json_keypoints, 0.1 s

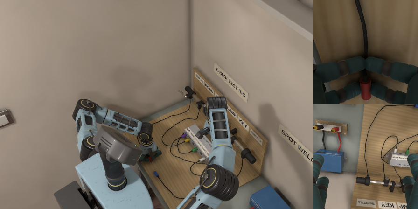R 467 -45 1203, 0 0 -100, 0 100 0, 112, tips 19 -66 131, 19 66 131, -19 66 131, -19 -66 131. L 372 323 801, 0 0 -100, 96 -26 0, 0, tips 19 6 109, 19 -8 109, -19 -12 108, -19 13 108. Base. Camera -204 -709 2398, 38 59 -71, 80 -60 -7
{"right": {"points": [467.6, -44.7, 1322.6, 467.4, -110.8, 1202.8, 467.4, 20.9, 1202.5], "thumb": [18.6, -65.9, 131.2], "index": [18.6, 65.7, 131.2], "middle": [-18.6, 65.7, 131.2], "ring": [-18.6, -65.7, 131.2]}, "left": {"points": [372.4, 322.3, 921.3, 381.9, 320.2, 801.3, 362.6, 325.4, 801.3], "thumb": [18.6, 5.6, 108.9], "index": [18.6, -7.5, 109.1], "middle": [-18.6, -12.2, 107.9], "ring": [-18.6, 12.5, 107.6]}, "base": [0.0, 0.0, 0.000]}

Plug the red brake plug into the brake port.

{"right": {"points": [467.8, -44.5, 1322.6, 467.7, -110.6, 1202.8, 467.7, 21.1, 1202.5]}, "left": {"points": [373.1, 322.4, 922.4, 382.6, 320.1, 802.4, 363.3, 325.4, 802.4], "thumb": [18.6, -9.4, 92.8], "index": [18.6, 15.5, 84.1], "middle": [-18.6, 9.8, 85.9], "ring": [-18.6, -9.5, 85.6]}, "base": [-0.1, 0.0, 0.000]}
